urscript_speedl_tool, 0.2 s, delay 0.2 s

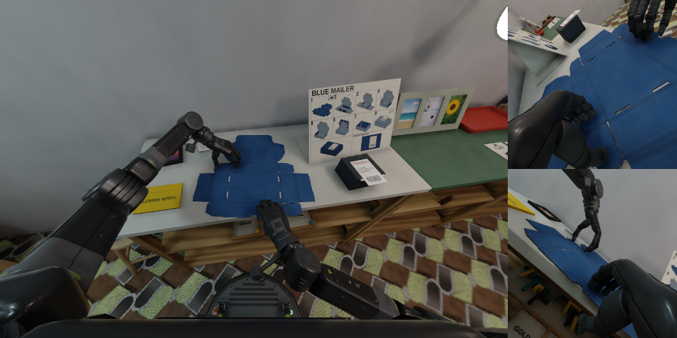R 30 563 248, -18 85 50, -30 -53 79, 46, tips 15 16 124, 21 77 126, 4 77 125, -12 77 122, -28 79 109. L -116 545 474, 1 100 -5, -100 1 -1, 52, tips 15 -13 124, 21 -80 126, 4 -80 125, -12 -81 122, -28 -83 109. Base. Head 0 48. Camera 1385, 0 77 64, 100 0 0

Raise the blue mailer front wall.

speedl(in_tool([0.000, 0.000, 0.000, 0.00, 0.00, 0.00]), a=5) # right
rq_move(133) # right
set_thumb([0.000, 0.000, 0.000]) # right
set_index([0.000, 0.000, 0.000]) # right
set_middle([0.000, 0.000, 0.000]) # right
set_ring([0.000, 0.000, 0.000]) # right
set_little([0.000, 0.000, 0.000]) # right
speedl(in_tool([0.000, 0.002, 0.001, 0.00, 0.00, 0.00]), a=5) # left
rq_move(116) # left
set_thumb([0.000, 0.000, 0.000]) # left
set_index([0.000, 0.000, 0.000]) # left
set_middle([0.000, -0.007, 0.002]) # left
set_ring([0.000, 0.000, 0.000]) # left
set_little([0.000, 0.000, 0.000]) # left
set_base([0.000, 0.000, 0.00])
set_head([0.00, 0.00])
